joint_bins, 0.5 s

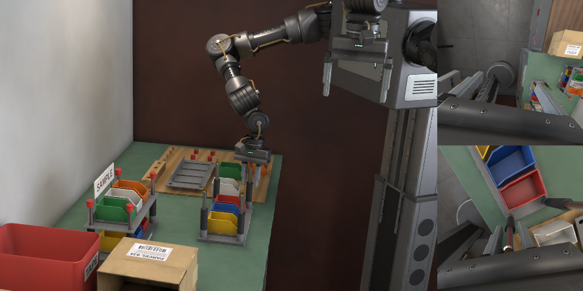R joints 70 32 -119 116 -54 -35 -60, 360 -203 101, 8 8 -99, 72 -69 0, 32. L joints 152 49 -133 124 -76 35 -156, 400 370 546, 0 0 -100, 76 -65 0, 110. Torso joints 913. Base. Camera 1140 1410 840, -36 -87 -33, -93 37 4

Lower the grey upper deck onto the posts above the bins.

161 127 129 165 100 141 172 73 128 128 128 128 128 128 128 255 128 128 128 128
